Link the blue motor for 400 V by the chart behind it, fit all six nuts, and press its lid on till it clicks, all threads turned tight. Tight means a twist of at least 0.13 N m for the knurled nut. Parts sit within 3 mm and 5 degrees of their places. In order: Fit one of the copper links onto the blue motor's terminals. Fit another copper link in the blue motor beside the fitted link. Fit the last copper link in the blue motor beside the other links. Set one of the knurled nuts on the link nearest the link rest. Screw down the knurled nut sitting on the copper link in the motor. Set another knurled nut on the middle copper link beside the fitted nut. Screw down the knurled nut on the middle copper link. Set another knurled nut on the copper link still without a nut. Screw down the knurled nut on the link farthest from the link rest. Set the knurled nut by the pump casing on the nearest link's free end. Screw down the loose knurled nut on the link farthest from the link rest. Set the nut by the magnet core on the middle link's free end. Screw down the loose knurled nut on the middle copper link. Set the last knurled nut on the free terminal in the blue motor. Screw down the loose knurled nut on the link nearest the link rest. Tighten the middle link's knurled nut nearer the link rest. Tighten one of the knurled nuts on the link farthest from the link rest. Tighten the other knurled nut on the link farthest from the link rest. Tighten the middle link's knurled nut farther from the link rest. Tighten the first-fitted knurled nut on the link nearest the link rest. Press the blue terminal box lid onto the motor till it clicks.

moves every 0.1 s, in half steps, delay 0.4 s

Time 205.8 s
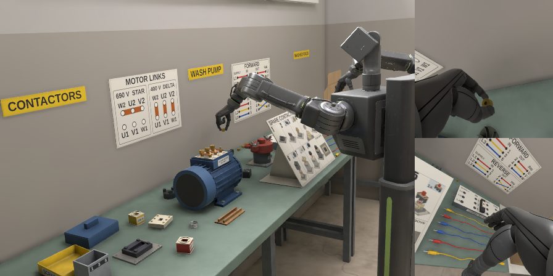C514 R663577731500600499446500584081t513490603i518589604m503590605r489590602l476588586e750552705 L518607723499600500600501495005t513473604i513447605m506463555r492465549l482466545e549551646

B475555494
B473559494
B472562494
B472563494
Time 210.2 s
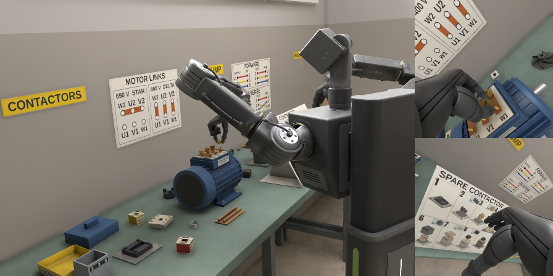C514 R617577652500600500451500587081t513490603i518589604m503590605r489590602l476588586e701552621 L512597630500600500580501440006t513473605i513447605m506462553r492464548l482465543e495531551

L499500496
hold
L497500496
hold
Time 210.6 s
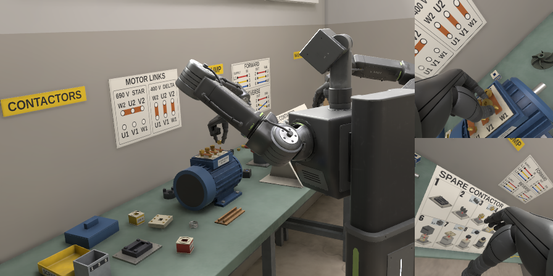C514 R617577652500600500451500587081t513490603i518589604m503590605r489590602l476588586e701552621 L512597630500600500580500440005t513473605i513447605m506463555r492465549l482466545e495531551

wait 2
L502500498
L504502499
L506506501e507496509
hold
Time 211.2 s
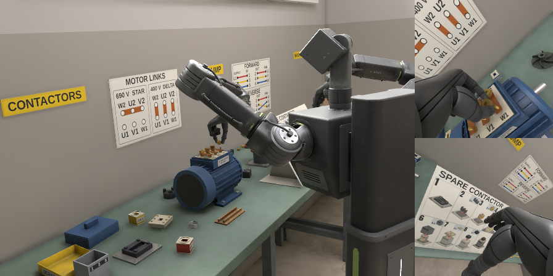C514 R617577652500600500451500587081t513490603i518589604m503590605r489590602l476588586e701552621 L512597630500600500580500440005t513473605i513447605m506463555r492465549l482466545e495531551

L502504500
L500504498
L500506498
L500508498
L500508498
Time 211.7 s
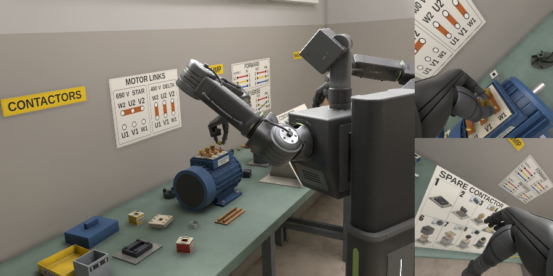C514 R617577652500600500451500587081t513490603i518589604m503590605r489590602l476588586e701552621 L513598630500600500580501440005t513473605i513447605m506463555r492465549l482466545e496531552

L499508496
L499508496500498500500
L499508496500488500500
L500506498500474500500e524488525
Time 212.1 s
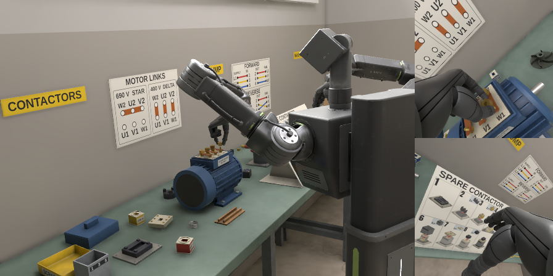C514 R617577652500600500451500587081t513490603i518589604m503590605r489590602l476588586e701552621 L513599630500600500580501440005t513473605i513447605m506463555r492465549l482466545e496531552

L500504498500462500500e541474532
L500504500500456500500
L500502500500454500500e548474537
L500502498500454500500e552476537
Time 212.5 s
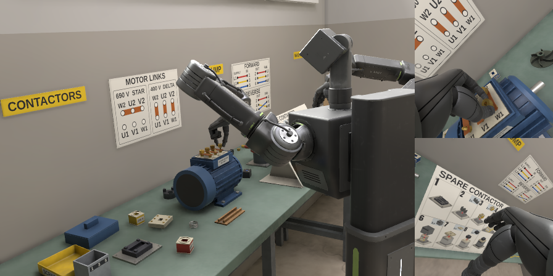C514 R617577652500600500451500587081t513490603i518589604m503590605r489590602l476588586e701552621 L512601630500600500583500444005t513473605i513447605m506463555r492465549l482466545e497531554

L500502498500454500500e558472536
L500502498500454500500e560476536
L500500498500452500500
L500502498500454502500
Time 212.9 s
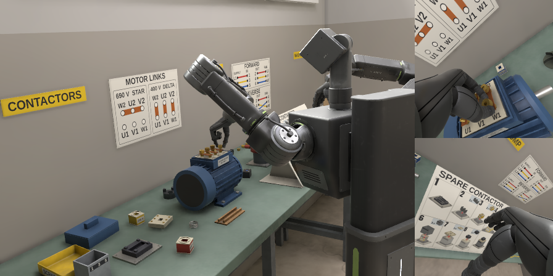C514 R617577652500600500451500587081t513490603i518589604m503590605r489590602l476588586e701552621 L513602630500600500593500464005t513473605i513447605m506463555r492465549l482466545e504526560

L499502496500464502500
Lm500500501
L499500496t503493498i501507498
Lt503492498i501509498
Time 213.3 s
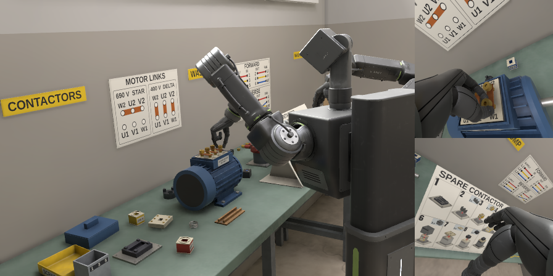C514 R617577652500600500451500587081t513490603i518589604m503590605r489590602l476588586e701552621 L512602630500600500599500490005t512472605i513447605m506463555r492465549l482466545e513524565

Lt503490497i501510497m500499499r500499499l500499499
Lt502492498i501508498m500499498r499499498
L500500498500516498500t502490497i501510497
L499500496500554498500t502494498i501506498e477492465
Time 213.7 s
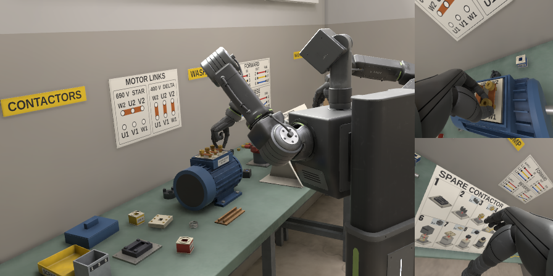C514 R617577652500600500451500587081t513490603i518589604m503590605r489590602l476588586e701552621 L512602630499600500600501502005t512472605i513447605m506463555r492465549l482466544e514524567

L499500496500592500500t503493498i501508498
L501500494500618500500t503492498i501509498e415520420
L503500493500628500500t501490497i501509497e373566410
L501500494502632500500t500489497i502511497l500500499e357608406
L499500494502632500500t499490496i502513495m500500499
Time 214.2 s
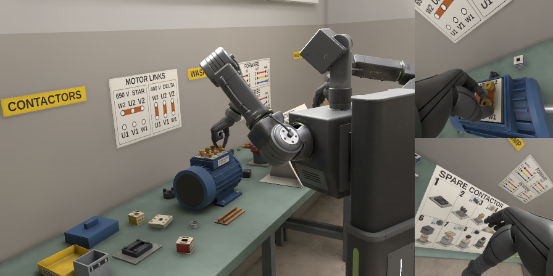C514 R617577652500600500451500587081t513490603i518589604m503590605r489590602l476588586e701552621 L512602631500600500598500479005t513472604i513448605m506462554r491464548l482465544e511523562

L497498494502630500500
L497498494502630500500i502513496
L497498494502630500500t499490497i502512496
L495498495502632500500
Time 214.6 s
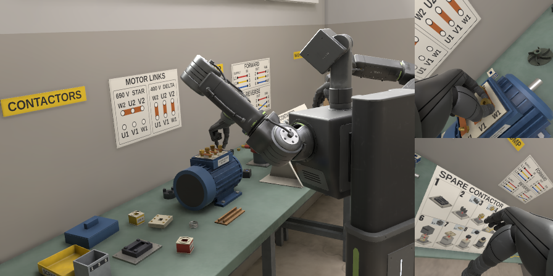C514 R617577652500600500451500587081t513490603i518589604m503590605r489590602l476588586e701552621 L513602630500600499566499425003t515470604i513447605m506462554r491464548l481465543e491535548

L493498497502632500500
L493498497502632498500
L496498499501632496500
L496500499501632496500e502550566
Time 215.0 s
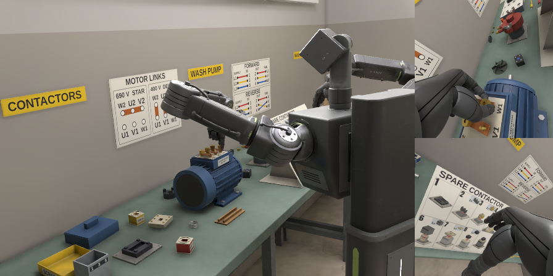C514 R617577652500600500451500587081t513490603i518589604m503590605r489590602l476588586e701552621 L513602629499600498498498400003t514470604i513447605m506462553r491464547l481465543e482547538

L496500499501634496500e517528584
L498498498501618496500
L500498500501580496500t497490497i502513496
L500498500499542496500
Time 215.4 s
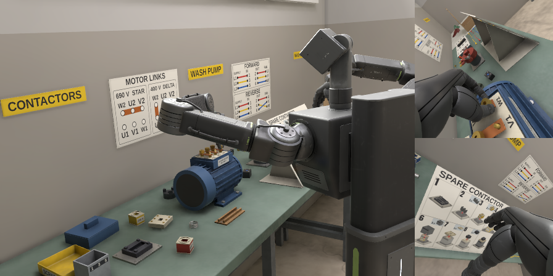C514 R617577652500600500451500587081t513490603i518589604m503590605r489590602l476588586e701552621 L512602629498600499431498428004t515471604i513447605m506462553r491464547l481465543e479558544

hold
hold
hold
L500496502t497491497i502511497
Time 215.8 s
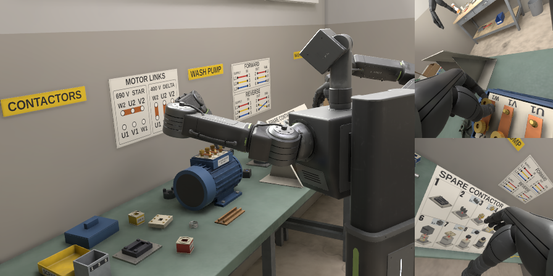C514 R617577652500600500451500587081t513490603i518589604m503590605r489590602l476588586e701552621 L512602629499600501402500481004t515471604i513448605m506462553r491464547l481465543e482561554

L501494504t499496499i501505499
L501494504500500500500t500501500i500499500
L501496504500494500500
L500496502500458500500t499501500i500498500
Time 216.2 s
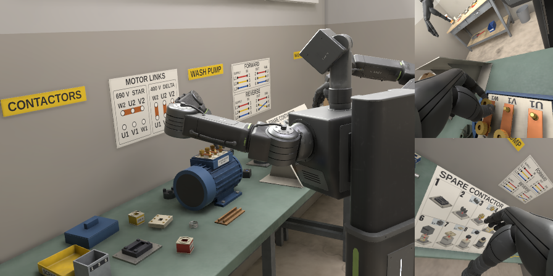C514 R617577652500600500451500587081t513490603i518589604m503590605r489590602l476588586e701552621 L512602629500600500401500483004t515471604i513448605m506462553r491464547l481465543e482561555

L502498500500416500500t499502500i500498500e483480440
L501498496500384500500t499503500i500497500
L501498494502370500500t499502499
L501496496504366497500t499503500i499500500m500500501r500501501l500500501e502442429
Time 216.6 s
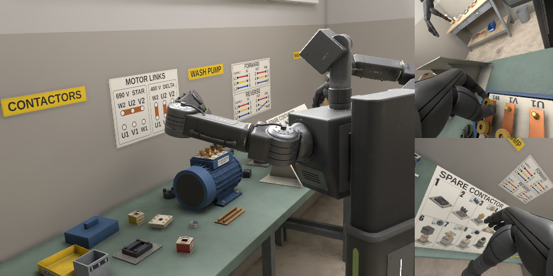C514 R617577652500600500451500587081t513490603i518589604m503590605r489590602l476588586e701552621 L512602630500600500402500481007t516473605i513446605m506462553r491464547l481465543e482561554

L502496498504366497500t499502500i500501500m500501505r500501504
L504496497504366497500t498502500i500501500m500502506r500501503l501502504e523430476
L504498497504364497500i500499500m499501506r501502504l501501503e523446503
L504498499504364499500m499501503r500501504l501501505
